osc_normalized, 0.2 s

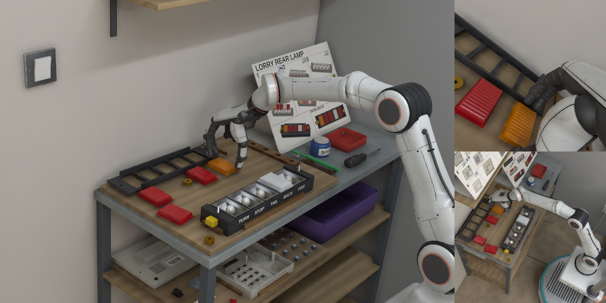R 799 -3 64, 2 1 -100, 100 8 2, 79, tips 22 16 177, 34 116 178, 9 117 178, -14 56 93, -31 55 84. Camera -462 1258 969, 63 -63 -45, -68 -73 7

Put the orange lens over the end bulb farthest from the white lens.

[0.000, 0.000, -0.039, -0.001, 0.000, 0.007, -0.17, 0.000, 0.000, 0.000, 0.000, 0.000, 0.000, 0.000, 0.000, 0.000, 0.000, 0.000, 0.000, 0.000, 0.000, 0.000]
